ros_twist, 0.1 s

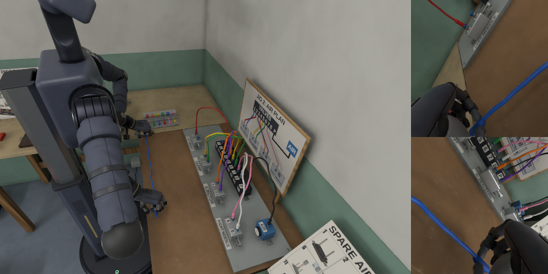R 176 -299 34, 0 -35 -94, 98 -18 7, 1, tips 18 34 106, 19 56 108, 6 45 63, -10 41 57, -22 42 51. L 268 200 34, 10 33 -94, -99 15 -6, 1, tips 18 -34 106, 18 -57 108, 7 -43 67, -10 -41 60, -21 -40 54. Base. Camera 97 -815 843, 38 68 -63, 89 -46 4

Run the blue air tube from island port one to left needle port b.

right_twist: {linear: {x: 0.180, y: -0.101, z: 0.036}, angular: {x: -0.02, y: -0.10, z: 0.00}}
right_gripper: {position: 0.000}
right_thumb: {thumb_x: 0.000, thumb_y: 0.000, thumb_z: 0.000}
right_index: {index_x: 0.000, index_y: 0.000, index_z: 0.000}
right_middle: {middle_x: 0.000, middle_y: 0.000, middle_z: 0.000}
right_ring: {ring_x: 0.001, ring_y: 0.009, ring_z: -0.009}
right_little: {little_x: 0.000, little_y: 0.000, little_z: 0.000}
left_twist: {linear: {x: 0.159, y: -0.100, z: 0.058}, angular: {x: -0.03, y: -0.16, z: -0.04}}
left_gripper: {position: 0.000}
left_thumb: {thumb_x: 0.000, thumb_y: 0.000, thumb_z: 0.000}
left_index: {index_x: 0.000, index_y: 0.000, index_z: 0.000}
left_middle: {middle_x: 0.000, middle_y: 0.000, middle_z: 0.000}
left_ring: {ring_x: 0.000, ring_y: 0.000, ring_z: 0.000}
left_little: {little_x: 0.000, little_y: 0.000, little_z: 0.000}
cmd_vel: {linear: {x: 0.000, y: 0.000}, angular: {z: 0.00}}
